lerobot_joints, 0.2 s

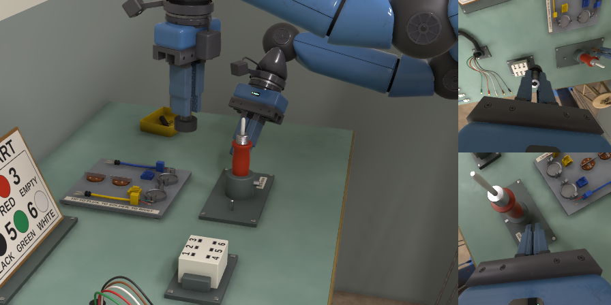R joints 29 -2 102 33 -88 111, 477 -296 65, 42 39 -82, 67 -74 0, 6. L joints -29 52 57 0 -109 160, 623 -85 240, 0 0 -100, -75 -66 0, 16. Torso joints 728. Base. Camera 816 876 593, -24 -88 -40, -97 24 5
{"right_j1.pos": 28.8, "right_j2.pos": -1.9, "right_j3.pos": 102.1, "right_j4.pos": 32.9, "right_j5.pos": -87.8, "right_j6.pos": 111.4, "right_grip.pos": 7, "left_j1.pos": -29.0, "left_j2.pos": 51.8, "left_j3.pos": 56.8, "left_j4.pos": -0.1, "left_j5.pos": -108.6, "left_j6.pos": 160.0, "left_grip.pos": 17, "t1.pos": 728.0, "forward.pos": 0.0, "left.pos": 0.0, "turn_left.pos": 0.0}

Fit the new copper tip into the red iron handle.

{"right_j1.pos": 28.8, "right_j2.pos": -1.6, "right_j3.pos": 104.8, "right_j4.pos": 32.9, "right_j5.pos": -90.3, "right_j6.pos": 113.0, "right_grip.pos": 0, "left_j1.pos": -29.0, "left_j2.pos": 51.8, "left_j3.pos": 56.9, "left_j4.pos": -0.1, "left_j5.pos": -108.7, "left_j6.pos": 160.0, "left_grip.pos": 0, "t1.pos": 728.0, "forward.pos": 0.1, "left.pos": -0.1, "turn_left.pos": 0.0}
